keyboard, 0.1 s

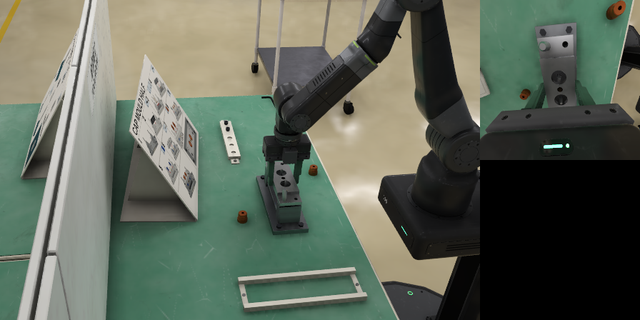R 146 834 1145, 0 100 0, 99 0 16, 56. Base. Camera 917, 2 56 83, 100 -4 0

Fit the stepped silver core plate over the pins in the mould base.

> f3 s1 x10
